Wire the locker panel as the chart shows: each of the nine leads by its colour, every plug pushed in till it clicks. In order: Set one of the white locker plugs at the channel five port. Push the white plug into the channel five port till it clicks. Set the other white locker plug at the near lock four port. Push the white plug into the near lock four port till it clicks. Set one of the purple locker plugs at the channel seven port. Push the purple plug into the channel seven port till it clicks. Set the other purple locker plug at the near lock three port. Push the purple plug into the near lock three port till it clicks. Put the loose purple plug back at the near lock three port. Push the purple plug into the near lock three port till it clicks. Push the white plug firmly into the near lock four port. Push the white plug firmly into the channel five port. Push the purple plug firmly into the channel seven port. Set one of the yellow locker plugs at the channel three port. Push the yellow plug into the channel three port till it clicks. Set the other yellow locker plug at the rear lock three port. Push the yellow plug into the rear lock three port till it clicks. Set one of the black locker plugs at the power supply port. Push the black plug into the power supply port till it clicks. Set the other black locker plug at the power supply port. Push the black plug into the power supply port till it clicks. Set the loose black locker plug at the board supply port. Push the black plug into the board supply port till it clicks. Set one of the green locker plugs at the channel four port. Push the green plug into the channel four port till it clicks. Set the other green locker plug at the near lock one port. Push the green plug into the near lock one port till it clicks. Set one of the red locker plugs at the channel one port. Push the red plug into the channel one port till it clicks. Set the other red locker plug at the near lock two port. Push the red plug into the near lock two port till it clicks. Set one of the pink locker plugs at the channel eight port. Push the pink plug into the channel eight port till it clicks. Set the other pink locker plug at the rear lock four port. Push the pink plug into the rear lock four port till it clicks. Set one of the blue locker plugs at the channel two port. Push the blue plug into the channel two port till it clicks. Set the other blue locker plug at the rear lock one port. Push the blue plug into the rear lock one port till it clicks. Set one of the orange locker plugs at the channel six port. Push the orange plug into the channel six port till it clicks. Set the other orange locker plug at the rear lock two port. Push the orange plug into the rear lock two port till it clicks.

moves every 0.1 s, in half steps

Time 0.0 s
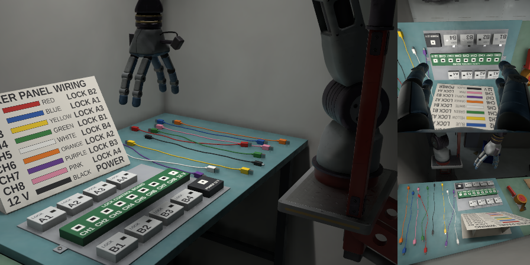C519 R474566503500600500447500415126t518426647i518574647m482574647r482426647e563473512

hold
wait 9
B500505500
B500517500
B500533500
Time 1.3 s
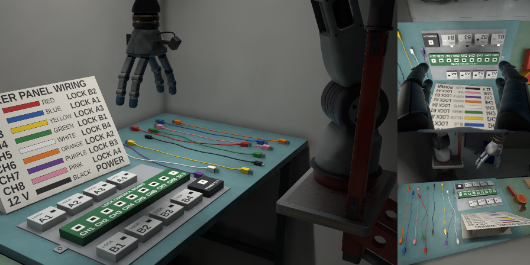C519 R472566499500600499447500415126t518426647i518574647m482574647r482426647e562473510

B500546500
B501553500
B501553499
B500546499
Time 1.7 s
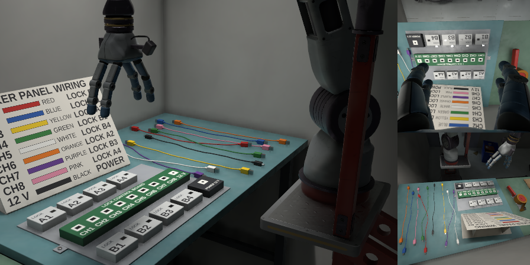C519 R460567480500600500447500415126t518426647i518574647m482574647r482426647e550473492

B500534500
B500517500
hold
hold
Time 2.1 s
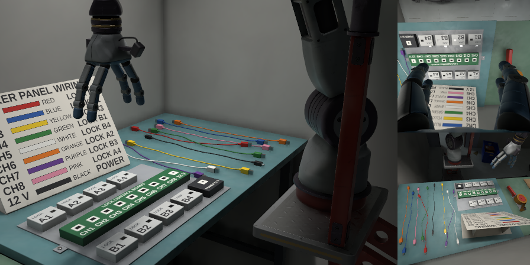C519 R456566475500600500447500415126t518426647i518574647m482574647r482426647e545473484

hold
hold
hold
R511510523t500502500i500498500m500498500r500502500
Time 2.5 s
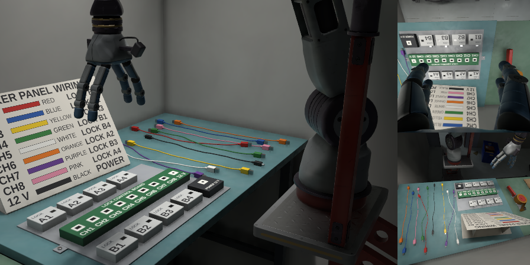C519 R457567475500600500447500415126t518426647i518574647m482574647r482426647e546473485

R525520549500500498500t500505500i500495500m500495500r500505500
R541530577495500493500t500509500i500491500m500491500r500508500
R550538596490500485500t500510500i500490500m500490500r500510500
R553544606487500480500t500510500i500489500m500489500r500511500
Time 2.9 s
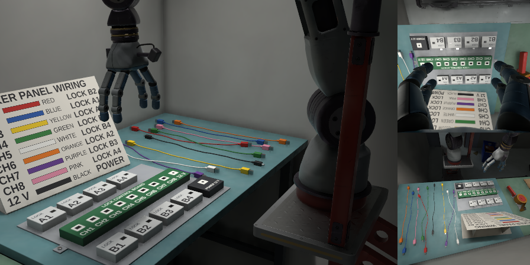C519 R466574493508600494447499415111t518437647i518563647m482563647r482436647e548472489

R551546606486500474500t500507500i500489500m500489500r500511500
R551548608484500470500t500506500i500489500m500489500r500511500
R549550608481500468500t500505500i500489500m500489500r500511500
R549552606481500466500t500506500i500489500m500489500r500511500
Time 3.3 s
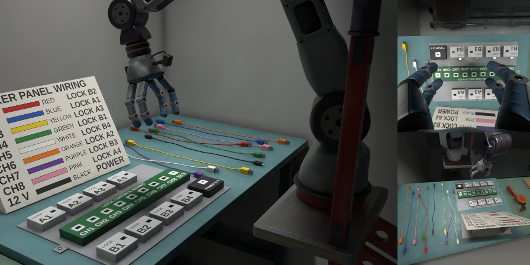C519 R478584516529594481447499415090t518445647i518550647m482550647r482449647e539476500

R547554607481498464500t500507500i500489496m500489496r500511496
R547556607479498465500t500508499i500489491m500489491r500511491
R547560605479500465500t500508499i500489487m500489487r500511487
R545562603481500464500t500509496i500491487m500491487r500510487
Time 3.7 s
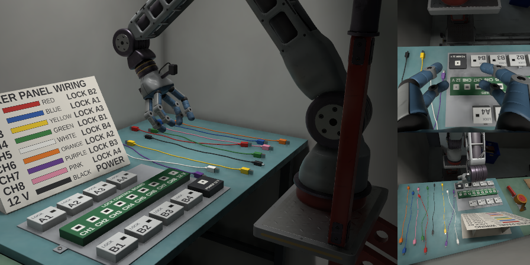C519 R488596538552579467447499415066t518454646i518535637m482535637r482464637e524488519

R544566601481498464500t500509492i500496493m500496493r500504493
R544570599481498468500t500509490i500498496m500498496r500503496
R544574597484500470500t500507491
R543580591486500474500i500499499m500499499r500501499
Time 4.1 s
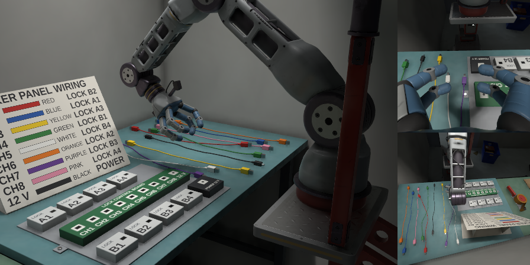C519 R498611559568559457447499415051t518465635i518532631m482532631r482469631e513509539

R538584582489498477500t500503495
R528574559492498485500t500503496
R517560534497500492500t500501502i500496499m500496499r500504499
R506532515t500499502i500500499m500500499r500500499
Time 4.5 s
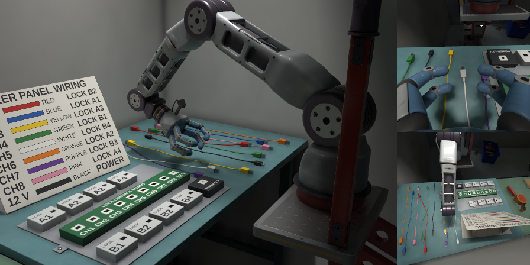C519 R504625570573550454447500415047t518467633i518530630m482530630r482470631e509528553

R501512504500498500500t500501499r500499500
R500500500500498500500i500502500m500502500
hold
Rm500495503r500505503
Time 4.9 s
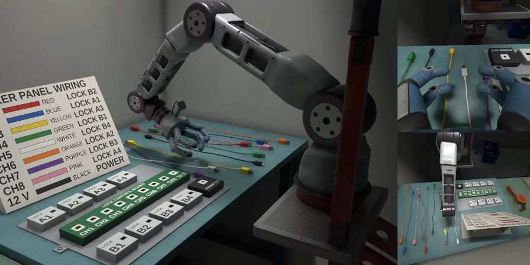C519 R504625570574550454447500415047t518469631i518532630m482532630r482469631e509529553

hold
Rm500495503r500505503
Rm500495503r500506503
Rm500494503r500506503
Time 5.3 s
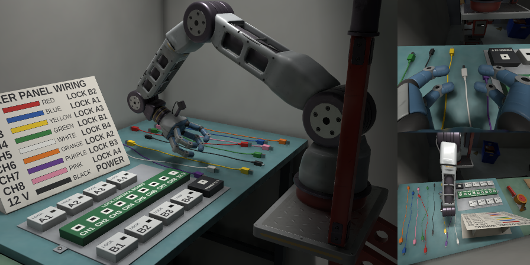C519 R504625570574550454447500415047t518469631i518532630m482526634r482474634e509529553

Rr500506503
Rm500494502r500506502
Rm500494502r500506502
Rm500494502r500506502
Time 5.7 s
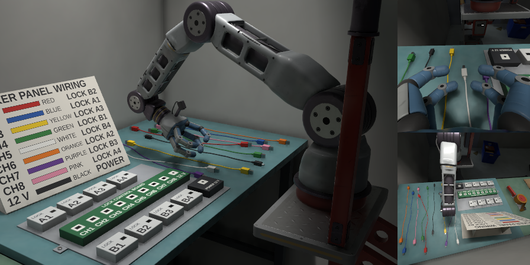C519 R504625570574550454447500415047t518469631i518532630m482519637r482481638e509529553

Rm500494502r500506502
Rm500494502r500506502
Rm500495502r500504502
Rm500497502r500501502
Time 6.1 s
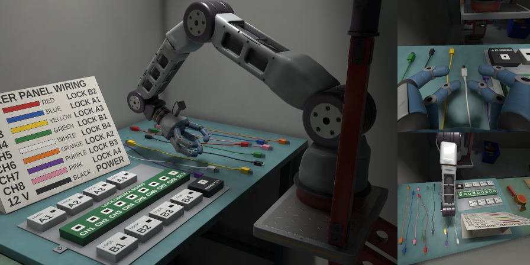C519 R504625570574550454447500415047t518469631i518532630m482513640r482487641e509529553

R502500498m500500503r500498503
R509508493500498500500m500502503r500497503
R516516486500494500500m500503503r500497503
R528526480500490500500m500504503r500497503
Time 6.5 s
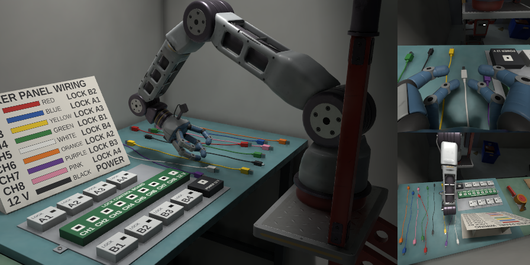C519 R506627569575550456449500414047t518469631i518532630m482515643r482484644e509528552

R535534475500490500500m500504503r500497503
R531534479m500504503r500497502
R520526487
R509514495
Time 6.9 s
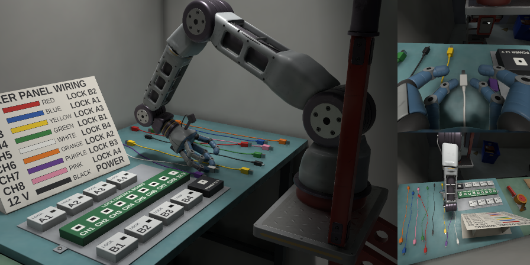C519 R512634565576550459453500412047t518469631i518532630m482519646r482481646e508528552

hold
hold
R500500500
Rm500492500r500507501
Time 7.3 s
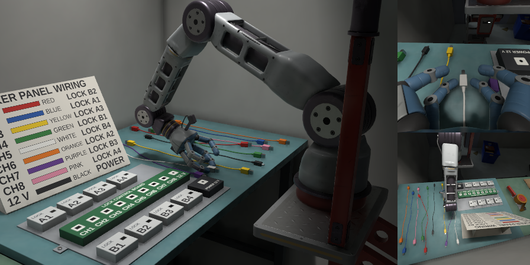C519 R513634564576550459453500412047t518469631i518532630m482520647r482481646e508528552

Rm500486495r500514495
Rm500486495
Rm500486494r500514494
Rm500487494r500513494
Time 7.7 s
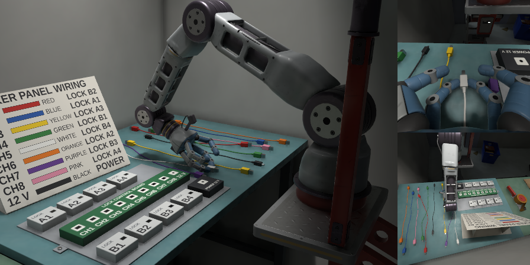C519 R513634564576550459453500412047t518469631i518532630m482513645r482486645e508528552

hold
Rm500487494
hold
hold
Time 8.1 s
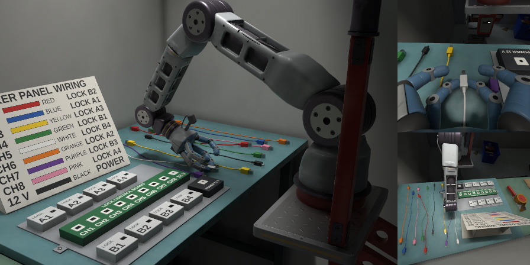C519 R513634564576550459453500412047t518469631i518532630m482513645r482486645e508528552

hold
hold
R501476496
R502448488502500500500
R504422467510508503500
